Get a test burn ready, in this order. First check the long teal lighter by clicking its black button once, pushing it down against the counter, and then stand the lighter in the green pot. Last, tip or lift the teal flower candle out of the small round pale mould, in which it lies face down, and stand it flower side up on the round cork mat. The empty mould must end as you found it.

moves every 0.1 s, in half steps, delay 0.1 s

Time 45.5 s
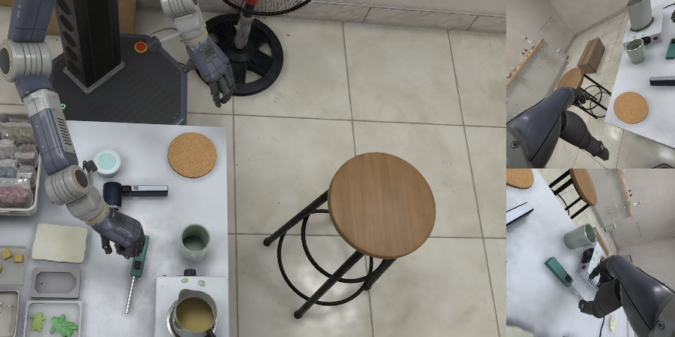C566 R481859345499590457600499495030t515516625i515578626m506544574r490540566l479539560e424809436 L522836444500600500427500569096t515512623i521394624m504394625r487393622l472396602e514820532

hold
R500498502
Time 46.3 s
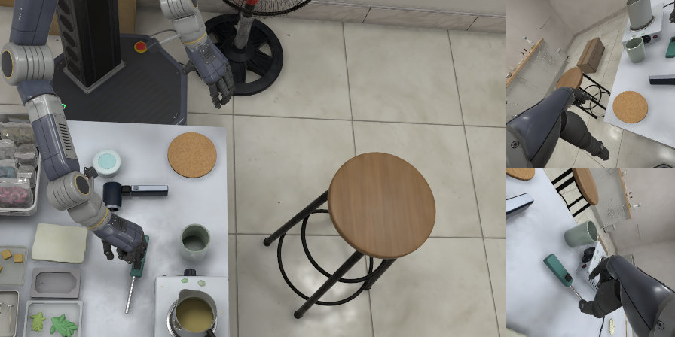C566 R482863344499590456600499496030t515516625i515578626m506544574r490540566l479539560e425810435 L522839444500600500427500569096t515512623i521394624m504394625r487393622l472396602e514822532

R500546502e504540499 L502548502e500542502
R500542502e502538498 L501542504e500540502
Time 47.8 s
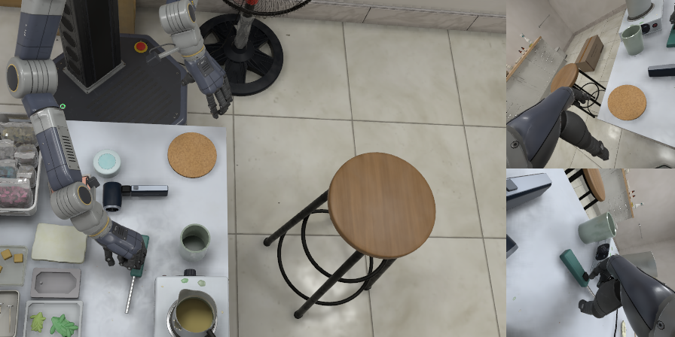C566 R482877344499590456600499496030t515516625i515578626m506544574r490540566l479539560e426824435 L522852444500600500427500569096t515512623i521394624m504394625r487393622l472396602e514836532

R500510502
R500512502
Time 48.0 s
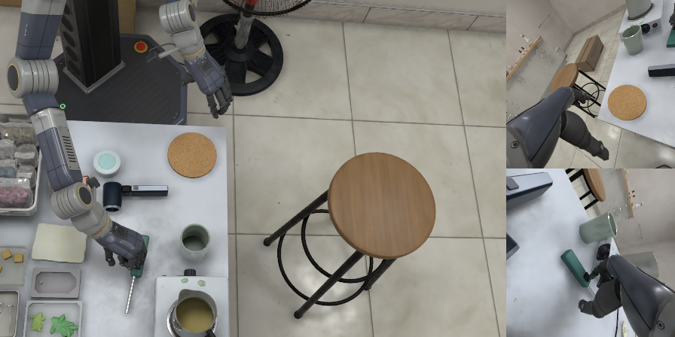C566 R482878344500590456600498496030t515516625i515578625m506544574r490540566l479539560e426824435 L522851444500600500427500569096t515512623i521394624m504394625r487393622l472396602e514836532

R498512502
R498512502
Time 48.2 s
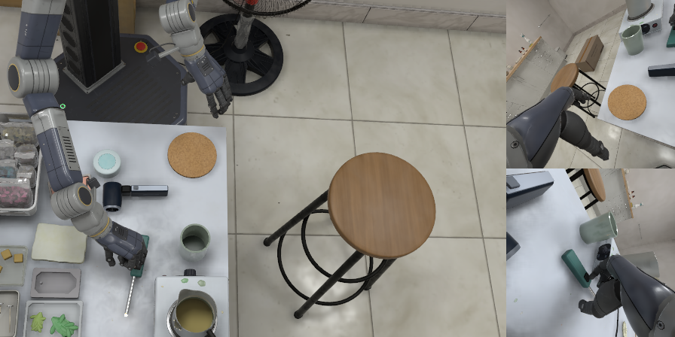C566 R482879344500589455600498496030t515516625i515577625m506544574r490540566l479539560e426824435 L522852444500600500427500569096t515512623i521394624m504394625r487393622l472396602e514836532

R498514502
R498516502
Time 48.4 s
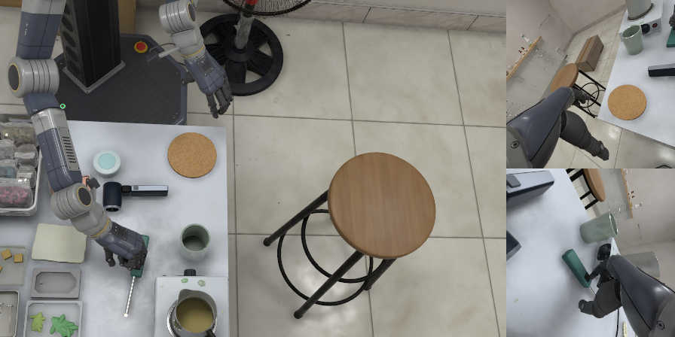C566 R482879344500589455600498496030t515516625i515577625m506544574r490540566l479539560e426824435 L522852444500600500427500569096t515512623i521394624m504394625r487393622l472396602e514836532

R500500500500500500500
R500498502
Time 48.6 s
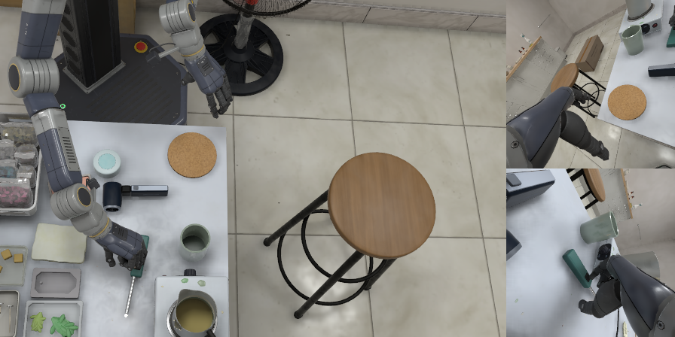C566 R482879344501589455600497496030t515516625i514577625m506544574r490540566l479539560e426824435 L522851444500600500427500569096t515512623i521394624m504394625r487393622l472396602e514836532

hold
Ri501502501
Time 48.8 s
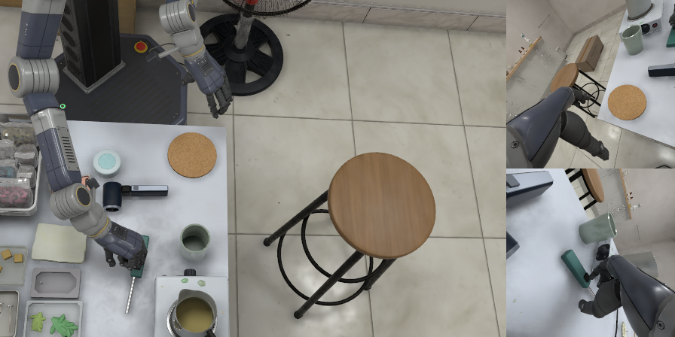C566 R483879344502589455600496497030t515516625i515577625m506544574r490540566l479539560e426824435 L522852444500600500427500569096t515512623i521394624m504394625r487393622l472396602e514836532

R497504504
hold
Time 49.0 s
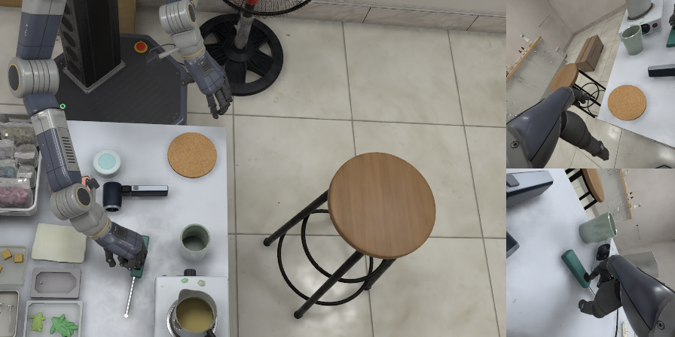C566 R482878344501589455600497496030t515515625i515577626m506544574r490540566l479539560e426824435 L522852444500600500427500569096t515512623i521394624m504394625r487393622l472396602e514836532

Ri501502500
R499496504501500504500
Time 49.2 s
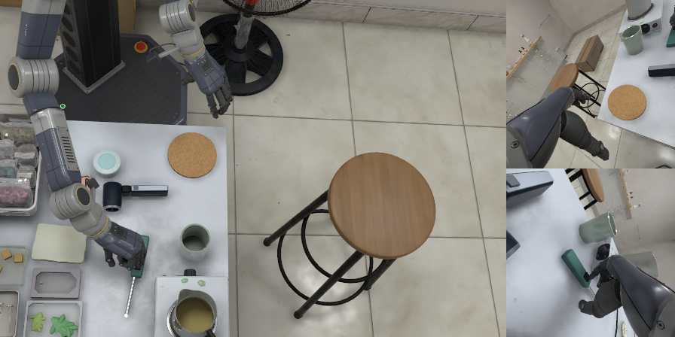C566 R482878344501589455600497496030t515515625i515578626m506544574r490540566l479539560e426824435 L522852444500600500427500569096t515512623i521394624m504394625r487393622l472396602e514836532

R499482504
R508478499
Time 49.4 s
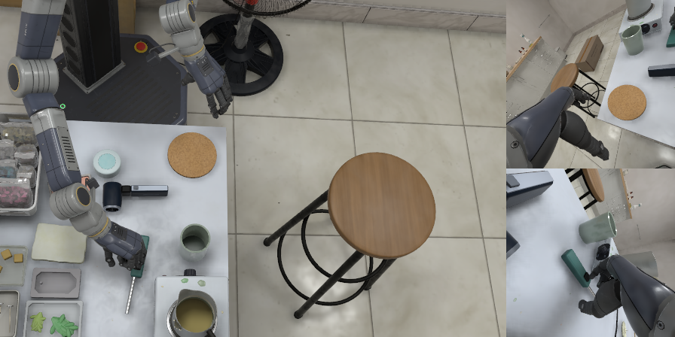C566 R482878344500589455600498496031t515515625i515579626m506544574r490540566l479539560e426824435 L522852444500600500427500569096t515512623i521394624m504394625r487393622l472396602e514836532

R521482493500500500500i499499500
R530492490500500498500
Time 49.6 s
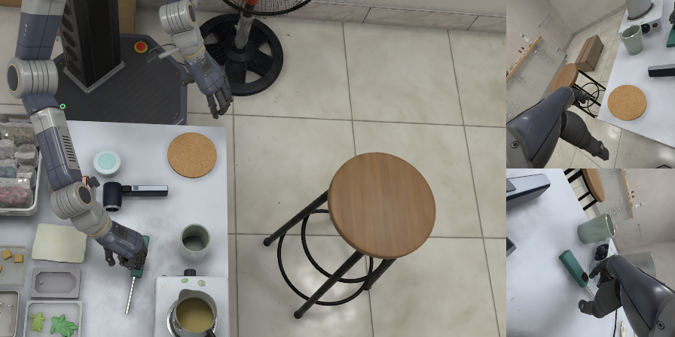C566 R483876344500590455600498496031t515515625i516579626m506544574r490540566l479539560e426824434 L522852444500600500427500569096t515512623i521394624m504394625r487393622l472396602e514836532

R532500489
R524502491
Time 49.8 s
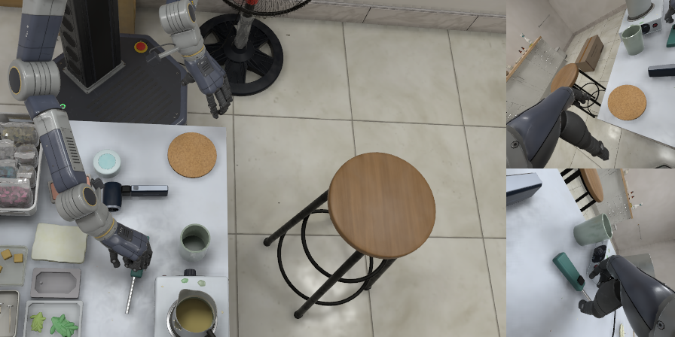C566 R486875342500590456600498496031t515515625i515579626m506544574r490540566l479539560e428823432 L522852444500600500427500569096t515512623i521394624m504394625r487393622l472396602e514836532

R510500498
hold
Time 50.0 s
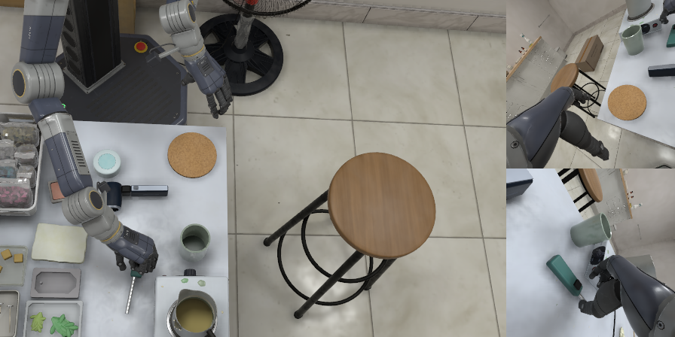C566 R489876341501590456600498496030t515515625i515578626m506544574r490540566l479539560e430821430 L522852444500600500427500569096t515512623i521394624m504394625r487393622l472396602e514836532

hold
hold
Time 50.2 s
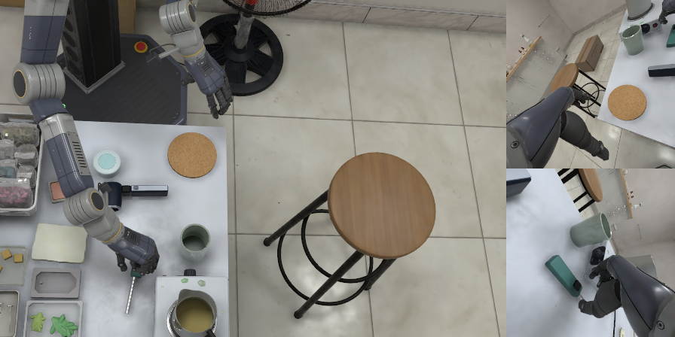C566 R489876341501590456600497496030t515515625i515578626m506544574r490540566l479539560e430821430 L522852444500600500427500569096t515512623i521394624m504394625r487393622l472396602e514836532

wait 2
R499496504
hold
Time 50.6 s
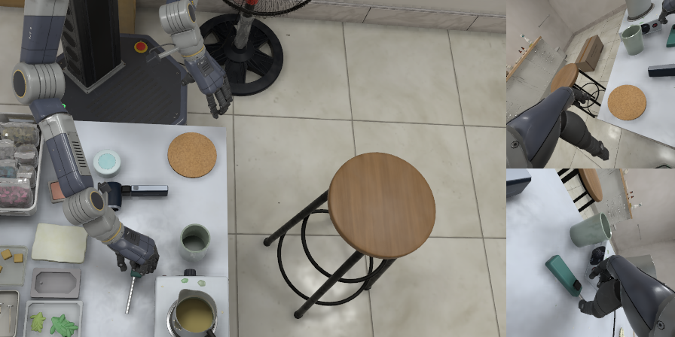C566 R489876341501590456600497496030t515515625i515578626m506544574r490540566l479539560e430821430 L522852444500600500427500569096t515512623i521394624m504394625r487393622l472396602e514836532

hold
R501500504
R499508504498502498500
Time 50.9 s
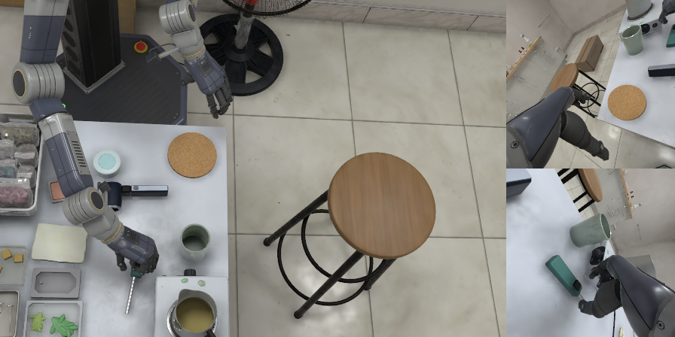C566 R489875341501590456600497496030t515515625i515578626m506544574r490540566l479539560e430821431 L522852444500600500427500569096t515512623i521394624m504394625r487393622l472396602e514836532

R500516502
R500524502
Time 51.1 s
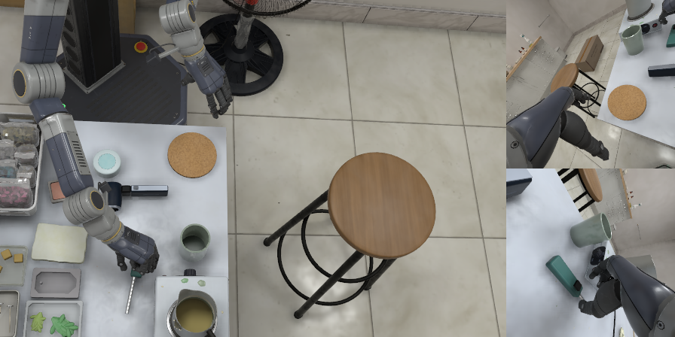C566 R489876341501589455600497496030t515515625i515578626m506544574r490540566l479539560e430822431 L522852444500600500427500569096t515512623i521394624m504394625r487393622l472396602e514836532

R500528502
R498526502
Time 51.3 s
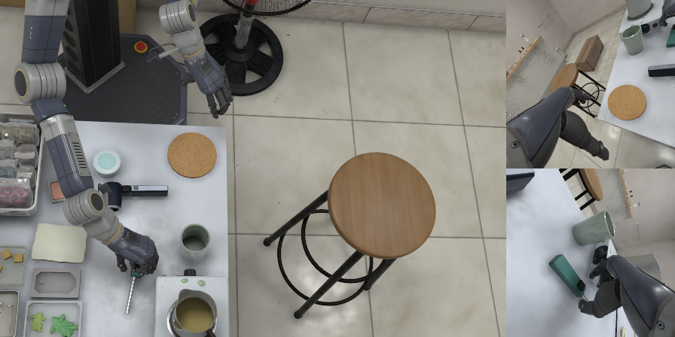C566 R489879341501589455600496496030t515515625i515578626m506544574r490540566l479539560e431822431 L522852444500600500427500569096t515512623i521394624m504394625r487393622l472396602e514836532

R500518502
hold
